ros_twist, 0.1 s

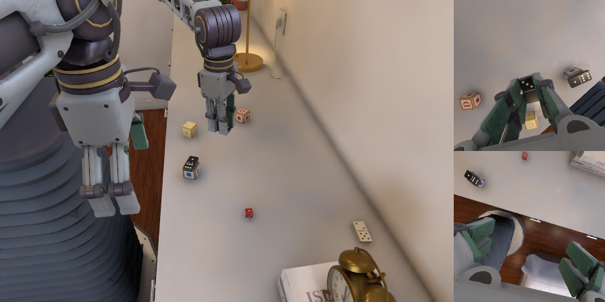R 380 -257 223, 1 1 -100, 0 -100 -1, 112. L 543 33 100, 2 -1 -100, -56 -83 0, 23. Camera 487 -552 510, 9 75 -65, 99 -12 0

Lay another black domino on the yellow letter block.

right_twist: {linear: {x: -0.002, y: 0.005, z: 0.002}, angular: {x: 0.00, y: 0.00, z: 0.00}}
right_gripper: {position: 0.112}
left_twist: {linear: {x: -0.155, y: 0.187, z: 0.031}, angular: {x: 0.03, y: 0.05, z: -0.09}}
left_gripper: {position: 0.013}
